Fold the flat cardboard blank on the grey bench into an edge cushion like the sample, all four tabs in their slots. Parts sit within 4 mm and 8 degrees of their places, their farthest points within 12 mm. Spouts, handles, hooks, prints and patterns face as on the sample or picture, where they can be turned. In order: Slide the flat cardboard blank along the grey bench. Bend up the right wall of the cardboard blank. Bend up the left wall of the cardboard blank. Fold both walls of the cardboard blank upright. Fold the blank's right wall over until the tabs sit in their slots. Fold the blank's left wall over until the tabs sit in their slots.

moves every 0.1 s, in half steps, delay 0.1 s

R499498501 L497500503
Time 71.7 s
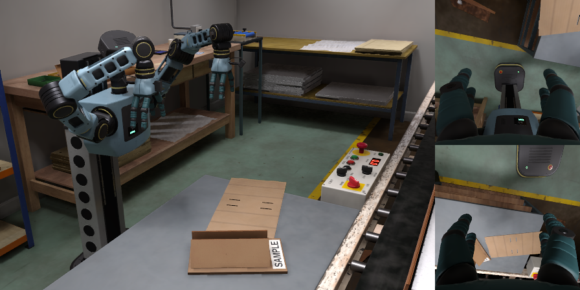C521 R441607595501600500534499594112t519434631i519566631m481566631r481434631e375588586 L500606669500600500466500406112t519566631i519434631m481434631r481566631e458577728

R499494501 L499496504
R499484501e503484500 L499484504e501486499
R499468504e500468500 L500468503e501470499
R499450504e501450501 L499450501e501454496
R499434504e503440503 L497434503e503450491
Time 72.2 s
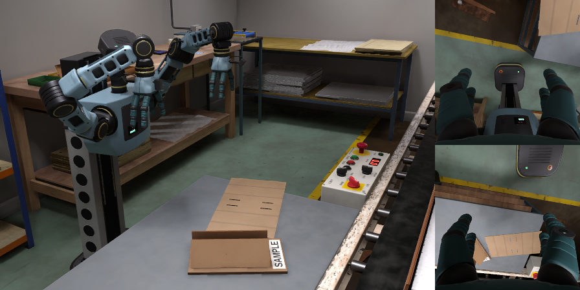C521 R442605594501600501534499594112t519434631i519566631m481566631r481434631e375586586 L500604669500600500466500406112t519566631i519434631m481434631r481566631e458575728

R497430503e504438504 L497432503e501448490
R497434503e504440501 L499436504e501448493
R500442503e503444500 L499442504e501446496
R500442503e503444500 L500442503e501446496
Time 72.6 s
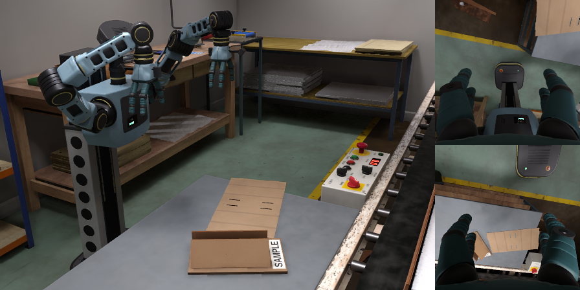C521 R441594595501600500534499594112t519434631i519566631m481566631r481434631e375577587 L500594669500600500466500406112t519566631i519434631m481434631r481566631e458566727

R500442503e503442500 L499442501e501444499
R497440503e500440500 L497440503e501444499
R497440503e500442500 L497440503e501444499
R497444503e500444500 L499444504e501444501
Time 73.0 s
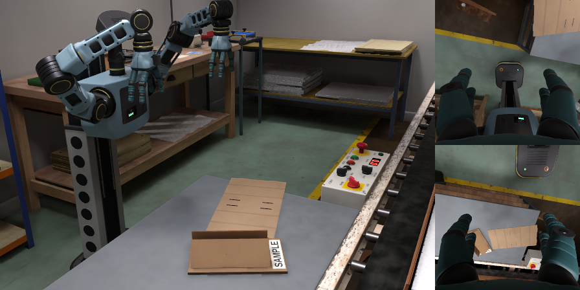C521 R442585595501600500534499594112t519434631i519566631m481566631r481434631e375568586 L500585669500600500466500406112t519566631i519434631m481434631r481566631e458557727

R499454504e498448496 L499456504e500442506
R500472503e498464496 L499472504e500458506
L497486503
R499494501
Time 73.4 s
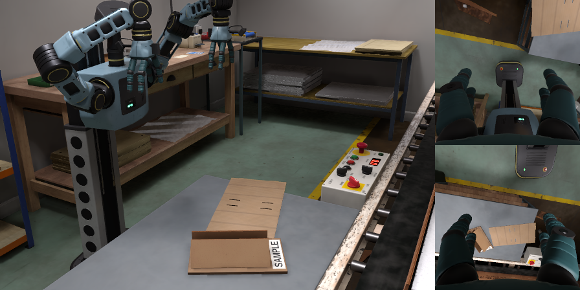C521 R442578595501600500534499594112t519434631i519566631m481566631r481434631e375559586 L500577669500600500466500406112t519566631i519434631m481434631r481566631e458548728

hold
R497496503
hold
hold
B501498498
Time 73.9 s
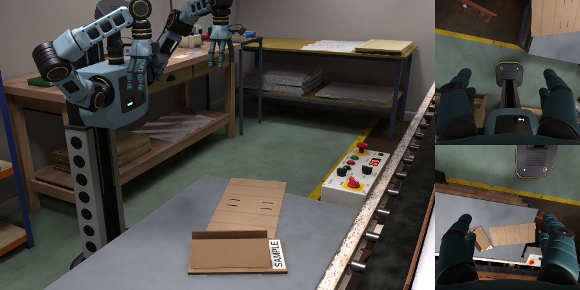C521 R441577595501600501534499594112t519434631i519566631m481566631r481434631e375559586 L500577669500600500466500406112t519566631i519434631m481434631r481566631e458547728

B506490488
B512478473
B519465457
B524455445
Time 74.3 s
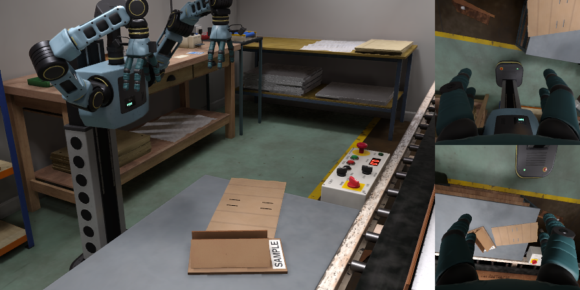C521 R439577590501600500537500593112t519434631i519566631m481566631r481434631e371559582 L500576663500600499463499407112t519566631i519434631m481434631r481566631e460547720

B528448436
B529445433
B528446435
B525451441
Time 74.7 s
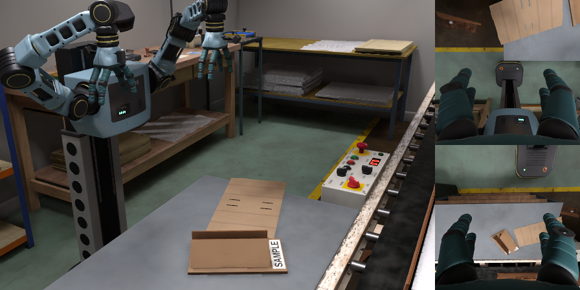C521 R421578557501600501553499585112t519434631i519566631m481566631r481434631e353559563 L494577617500600500447500415112t519566631i519434631m481434631r481566631e464547684

B521460451
B515472465
B508485481
hold
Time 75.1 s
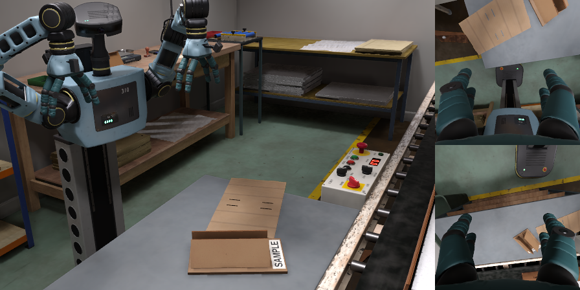C521 R401578533501600501565499576112t519434631i519566631m481566631r481434631e335559550 L482577582500600501435501424112t519566631i519434631m481434631r481566631e463547654

hold
L501500507
hold
hold
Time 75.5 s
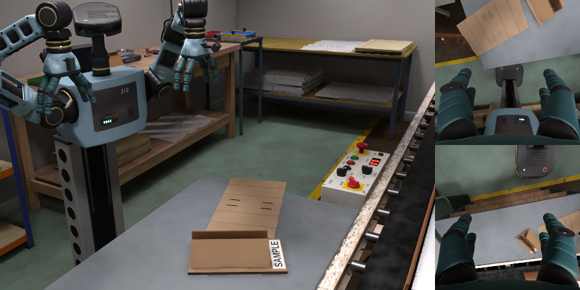C521 R400577534501600500565500576112t519434631i519566631m481566631r481434631e334558549 L482576583500600500435500424112t519566631i519434631m481434631r481566631e463547652

hold
hold
hold
E503501
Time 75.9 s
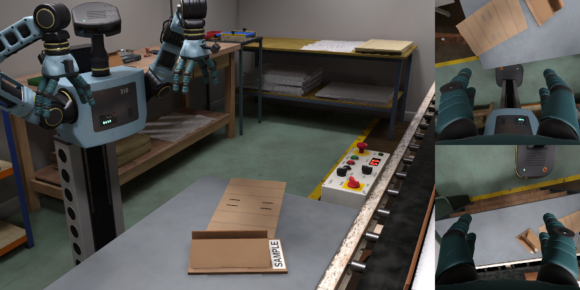C521 R399578533501600500566499576112t519434631i519566631m481566631r481434631e334559549 L481577581500600500435500424112t519566631i519434631m481434631r481566631e463547651

R499500502 E521505
E551513
E585521
E612528
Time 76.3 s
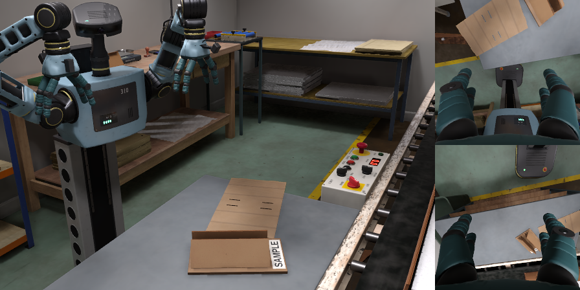C521 R400577533501600500566499576112t519434631i519566631m481566631r481434631e334559549 L481577581500600500435500424112t519566631i519434631m481434631r481566631e463547651

E623531
E615529
E590522
hold
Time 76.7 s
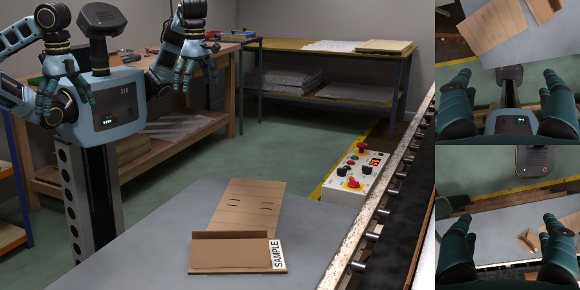C521 R400577533501600500566499576112t519434631i519566631m481566631r481434631e334559549 L481577581500600500435500424112t519566631i519434631m481434631r481566631e463547651

L499500503
hold
hold
hold
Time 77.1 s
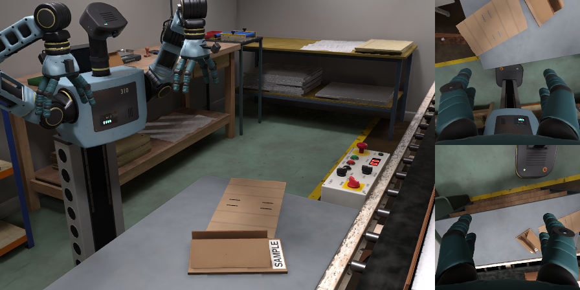C521 R400578533501600500566499576112t519434631i519566631m481566631r481434631e334559549 L481577581500600500435500424112t519566631i519434631m481434631r481566631e463547651

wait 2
R504502503502500499500t500508500i500492500m500492500r500508500 L503504505
R509510505503500496500t500512500i500488500m500488500r500512500e505510488 L507512505500498500500
R520520504506500495500t500511500i500489500m500489500r500511500e508520480 L516522506500496500500e522508505
R527530505507500492500t500511499i500489499m500489499r500511499e509528473 L522534505500494500500
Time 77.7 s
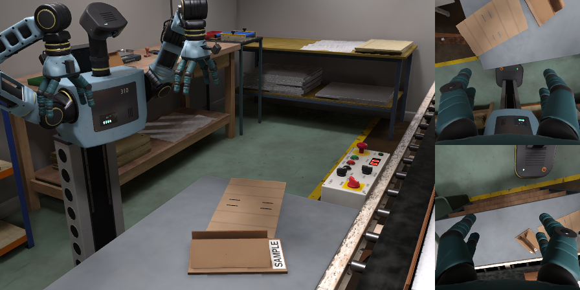C521 R400578533502600501566498576098t519443631i519557632m481557632r481443632e334559549 L482578581500600500435500424112t519566631i519434631m481434631r481566631e463547652

R537542502513500489500t500511500i500489500m500489500r500511500e513536467 L531548505500492500500
R546554504515500486500t500511500i500489500m500489500r500511500e514544464 L540560505500490500500e542516513
R555566504519500484500t500512500i500488500m500488500r500512500e513546467 L547574506500488500500e547522515
R563576505522500481500t500512500i500489500m500489500r500511500e513542472 L553584508500486500500e554530516
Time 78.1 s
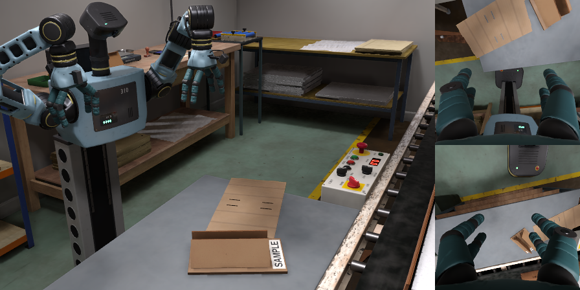C521 R406585533507599508565489575073t519456631i519545631m481545631r481455631e336564544 L487586582500600501439500421112t519566631i519434631m481434631r481566631e468549653

R567584505523500480500t500512500i500489500m500489500r500511500 L557592508497484499500e555532513
R569590504524500477500t500512500i500488500m500488500r500512500 L559596507497484499500e558540514
R569592504524500477500t500512500i500488500m500488500r500512500 L557600508497484499500e557544508
R566594503524500477500t500505500i500488500m500488500r500512500 L556602506500484500500e551548504
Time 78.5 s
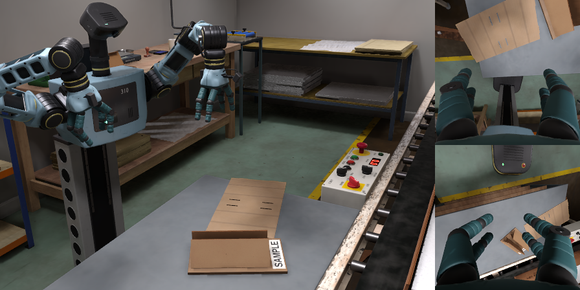C521 R417599534517596520563473573045t519471631i519532631m481532631r481468631e338570540 L496600582500600500445500416112t519566631i519434631m481434631r481566631e476553656

R564596504524500477500t500505500i500494500m500494500r500506500 L554604507500484500500e550552502
R562598503524500477500i500494500m500494500r500506500 L552604506500484500500e545554500
R560600504524500477500t500507498i500492497m500492497r500508497 L549604505499484498500
R559602502524500477500t500501499i500498499m500498499r500502499e521546479 L547606506499484498500
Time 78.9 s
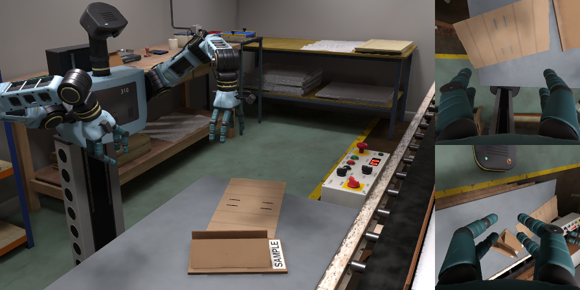C521 R428614534528590533559457568029t519478631i519523631m481523631r481477631e339576537 L505617583499600500453500412112t519566631i519434631m481434631r481566631e485561657

R555604502524502477500t500499500e521550479 L543606506499484498500e534556497
R552606501524502477500t500498501i500502501m500502501r500498501 L541608507499484498500e533560495
R546606504524502477500 L538610506498482501500
R544608503524500477500 L534610506498482501500
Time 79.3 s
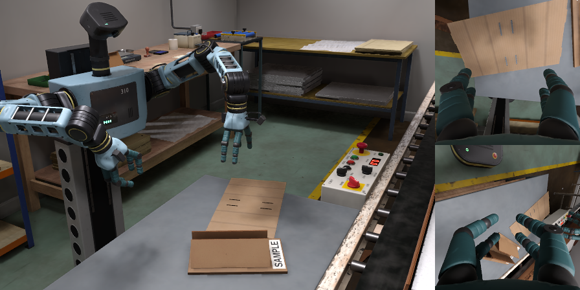C521 R437630534538581545553441561027t519478631i519521631m481521631r481479631e343583533 L512634583500600500461500408112t519566631i519434631m481434631r481566631e490569657

R537610502524500477500 L529610506498484501500
R532608502523500478500 L525608506499484498500e519564489
R523602502521502479500 L520600504499486498500
R517592503518502482500 L513590505499488498500
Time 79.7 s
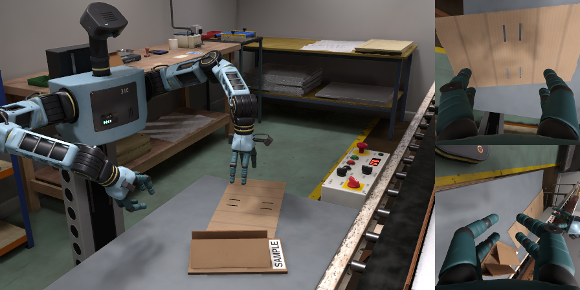C521 R443647535547569555545428552027t519478631i519522631m481522631r481478631e347591531 L517651583499600500470500405112t519566631i519434631m481434631r481566631e494579655

R510576502515502486500 L508574503499490498500
R505562502512500488500 L504560503499492498500
R503544501509500491500 L502542504500494500500
R501530502505500493500 L501528502
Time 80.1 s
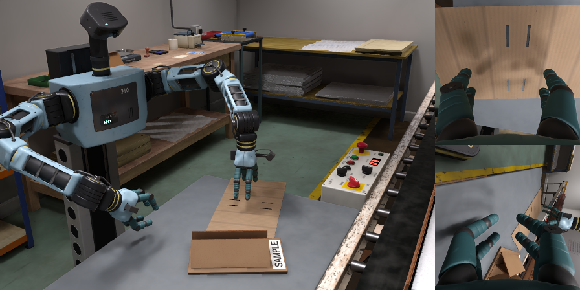C521 R445659535552560561539420546027t519478631i519522631m481522631r481478631e350598530 L518663583500600500475500403112t519566631i519434631m481434631r481566631e495586654

R499516503 L499516503
R499508503
L499502503499498498500
hold
